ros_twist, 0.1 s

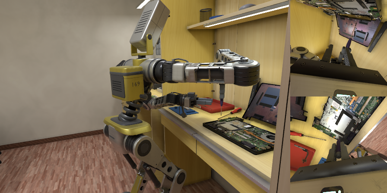R 321 -306 164, 0 0 -100, -91 -42 0, 13. L 260 -274 140, 46 -89 0, 89 46 0, 36. Base. Camera -572 -837 399, 58 78 -22, 80 -60 -5

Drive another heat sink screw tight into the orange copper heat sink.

right_twist: {linear: {x: -0.071, y: -0.259, z: 0.001}, angular: {x: -0.01, y: 0.00, z: 1.38}}
right_gripper: {position: 0.000}
left_twist: {linear: {x: 0.000, y: 0.000, z: 0.000}, angular: {x: 0.00, y: 0.00, z: 0.00}}
left_gripper: {position: 0.036}
cmd_vel: {linear: {x: 0.000, y: 0.000}, angular: {z: 0.00}}
